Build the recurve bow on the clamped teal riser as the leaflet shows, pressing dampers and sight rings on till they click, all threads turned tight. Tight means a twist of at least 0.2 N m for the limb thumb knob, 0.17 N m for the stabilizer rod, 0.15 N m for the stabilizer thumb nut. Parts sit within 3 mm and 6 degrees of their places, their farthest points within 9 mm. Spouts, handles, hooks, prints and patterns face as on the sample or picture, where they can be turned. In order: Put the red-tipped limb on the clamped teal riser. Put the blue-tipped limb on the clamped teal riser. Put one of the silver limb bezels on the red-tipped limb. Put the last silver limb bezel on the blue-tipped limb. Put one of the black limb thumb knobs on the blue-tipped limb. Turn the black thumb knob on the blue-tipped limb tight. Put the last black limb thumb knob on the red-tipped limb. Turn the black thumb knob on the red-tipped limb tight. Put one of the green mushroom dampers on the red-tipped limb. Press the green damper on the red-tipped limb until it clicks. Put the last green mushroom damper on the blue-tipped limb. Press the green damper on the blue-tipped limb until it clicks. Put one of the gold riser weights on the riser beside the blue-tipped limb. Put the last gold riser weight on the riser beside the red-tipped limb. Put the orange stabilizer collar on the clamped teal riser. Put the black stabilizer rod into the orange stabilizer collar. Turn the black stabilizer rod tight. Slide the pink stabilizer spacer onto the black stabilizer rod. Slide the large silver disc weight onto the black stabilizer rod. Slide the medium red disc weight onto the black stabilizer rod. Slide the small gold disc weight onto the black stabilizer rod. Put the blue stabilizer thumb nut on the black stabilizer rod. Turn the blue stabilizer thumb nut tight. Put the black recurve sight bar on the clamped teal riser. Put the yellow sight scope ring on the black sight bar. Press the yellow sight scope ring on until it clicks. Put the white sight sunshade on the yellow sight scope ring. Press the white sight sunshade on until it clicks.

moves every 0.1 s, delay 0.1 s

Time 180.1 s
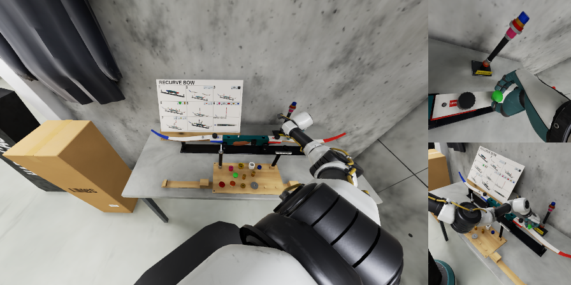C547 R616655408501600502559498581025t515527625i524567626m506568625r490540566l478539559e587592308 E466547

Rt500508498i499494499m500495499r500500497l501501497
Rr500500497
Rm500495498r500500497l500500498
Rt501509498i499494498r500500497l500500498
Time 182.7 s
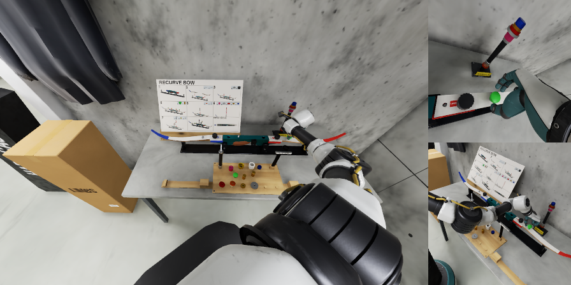C547 R614650408501600502556498583040t515519624i524574626m506574625r490540565l479538558e592587306 E466547

R475488499499486501500
R470497499499483501500l500501501
R469501498499482500500
R472506498499483500500
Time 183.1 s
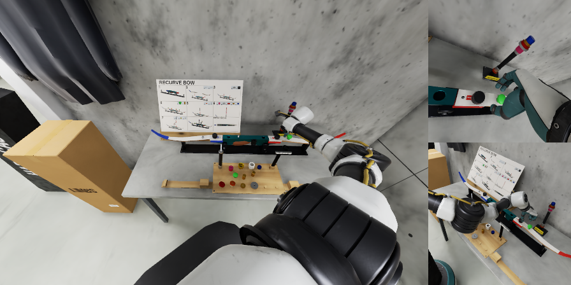C547 R604648409501600500537500593041t515519624i524574626m506575625r490540566l479539560e595581305 E466547

R477514498500486501500
R484517499500490501500
R492515499
R496509499
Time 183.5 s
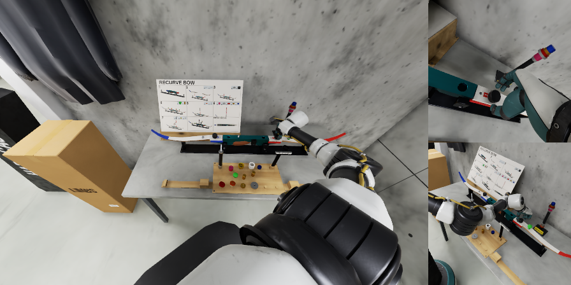C547 R597654409500600500523500597041t515519624i524574626m506575625r490540566l479539560e593586305 E466547

hold
hold
hold
hold
Rt500505500i500494500m500494500
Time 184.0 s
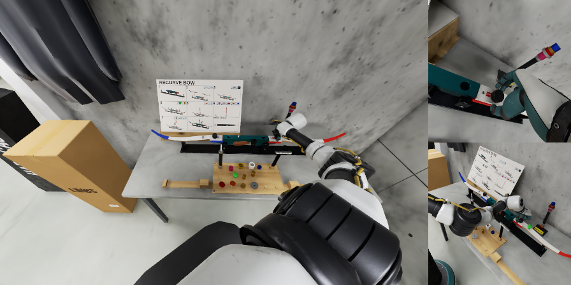C547 R597656409500600500522500597041t515519624i524574626m506575625r490540566l479539560e591590305 E466547

Rm500490500
Rt500505500i500494500m500495500
Rt500505500i500494500m500500499
Rt500504500m500501500
